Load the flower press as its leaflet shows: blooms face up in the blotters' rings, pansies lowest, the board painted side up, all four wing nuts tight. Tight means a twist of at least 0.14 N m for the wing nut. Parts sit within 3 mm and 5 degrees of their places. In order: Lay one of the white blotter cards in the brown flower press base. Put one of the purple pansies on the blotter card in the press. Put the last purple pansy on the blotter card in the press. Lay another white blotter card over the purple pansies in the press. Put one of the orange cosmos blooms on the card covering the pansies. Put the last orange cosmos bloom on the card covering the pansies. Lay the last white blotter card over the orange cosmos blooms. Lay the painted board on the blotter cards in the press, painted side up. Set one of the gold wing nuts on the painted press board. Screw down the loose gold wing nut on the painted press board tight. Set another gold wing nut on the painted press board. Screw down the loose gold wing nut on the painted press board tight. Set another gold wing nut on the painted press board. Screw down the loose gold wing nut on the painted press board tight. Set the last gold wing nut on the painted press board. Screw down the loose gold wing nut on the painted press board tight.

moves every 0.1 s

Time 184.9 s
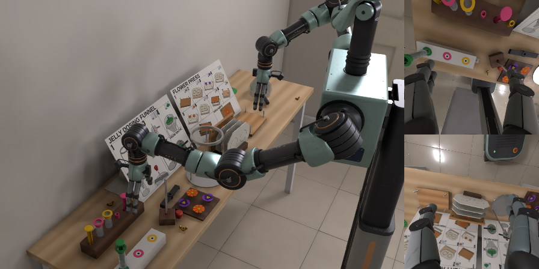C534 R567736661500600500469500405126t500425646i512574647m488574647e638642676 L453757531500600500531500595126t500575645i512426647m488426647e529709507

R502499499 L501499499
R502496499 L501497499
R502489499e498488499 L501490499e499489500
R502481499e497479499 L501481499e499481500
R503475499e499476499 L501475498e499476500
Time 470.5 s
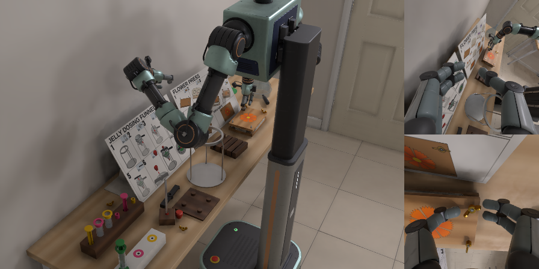C534 R562799750500600500527500596036t500473629i512526630m488526631e627708718 L465714654535559573593466484025t500522645i512480646m488479646e496715561

R501500499500445500500
R501499500500445500500
R501499500500445500500t500504500i500496500m500496500
R502499500500446500500t500505500i500495500m500495500
R502499500500446500500m500495500
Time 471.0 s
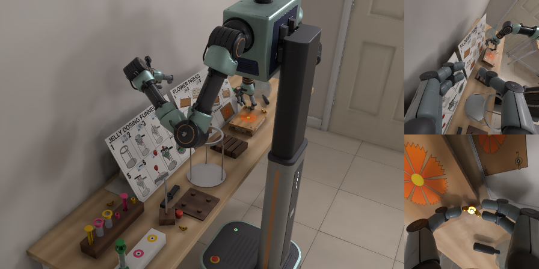C534 R562799750500600500442500581032t500475629i512524630m488524631e627708718 L465714654535559573593466484025t500522645i512480646m488479646e496715561

R501499500500444500500t500503500i500495500m500495500
R500499500499445500500t500506500i500495500m500495500
R500499500499445500500t500504500i500495500m500495500
R501499500500449500500i500495500m500495500
R501500499500468500500t500502500i500495500m500495500
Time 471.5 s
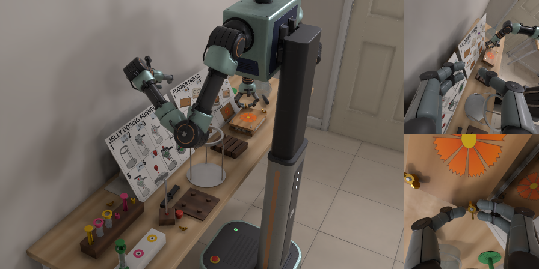C534 R562799751500600500401500486018t500481629i512516630m488516631e627708719 L465714654535559573593466484025t500522645i512480646m488479646e496715561

R501499499500488500500t500503500i500495500m500495500
Rt500504500i500495500m500495500
Rt500504500i500495500m500495500
Rt500504500i500495500m500495500
Rt500504500i500501500m500495500
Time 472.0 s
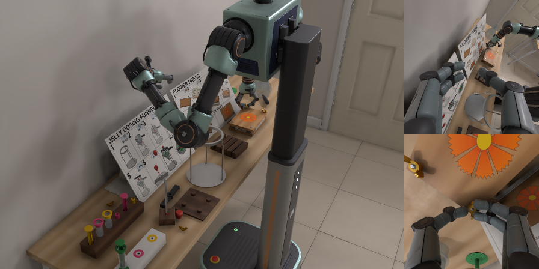C534 R562799751500600500403500475007t500486630i512510631m488510631e627708719 L465714654535559573593466484025t500522645i512480646m488479646e496715561

Rt500502500i500501500m500495500
Rt500502498i500496498m500498498
Rt500506496i500493497m500495496
R501500499500504500500t500508494i500491496m500493495
R501500499500522500500
R501500499500542501500t500509495i500492496m500492495
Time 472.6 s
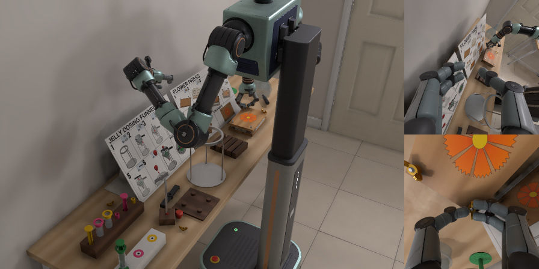C534 R562799751501600500402500481003t500488629i512509630m488507631e627708719 L465714654535559573593466484025t500522645i512480646m488479646e496715561

R501500499500553501500
R501500499500556500500
R500500499500556500500
R500500499501556500500
R500500499501555500500
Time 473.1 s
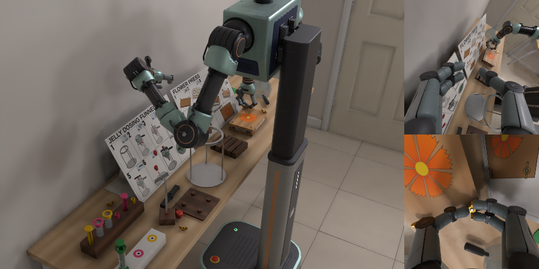C534 R562799751500600500436500576003t500488629i512508630m488507630e627708719 L465714654535559573593466484025t500522645i512480646m488479646e496715561

R500500499500554500500
R500500499500555501500
R500500499501555501500
R499500500501555500500
R499500500500555500500
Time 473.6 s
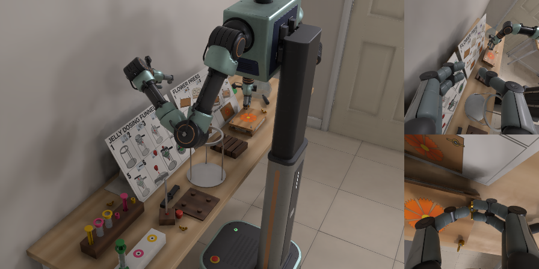C534 R562799750500600500529500596003t500488629i512508630m488507630e627708718 L465714654535559573593466484025t500522645i512480646m488479646e496715561

R499500500500555500500
R499500500500556500500
R500500500500555500500
R500500501501554500500
R500500501501555500500
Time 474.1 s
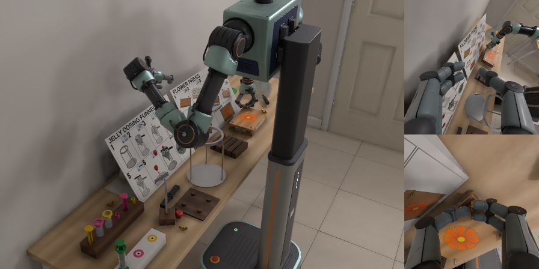C534 R562799750500600500596500526003t500488629i512508630m488507630e627708718 L465714654535559573593466484025t500522645i512480646m488479646e496715561

R500500501500551500500t500507496i500494497m500494496
R500500501500532500500t500502499i500498499m500498499
R500500501500512499500t500499500i500501500m500501500
Rt500498500i500502500m500502500
R500500500500500500500t500496500i500503500m500503500
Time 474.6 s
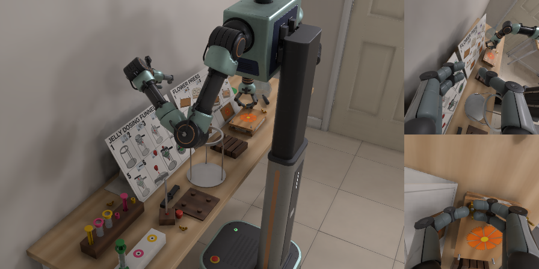C534 R562799751500600500597500478005t500487629i512510631m488509631e626708718 L465714654535559573593466484025t500522645i512480646m488479646e496715561

Rt500495501i500504500m500503500
Rt500498500m500503500
hold
Ri500502500m500503500
hold
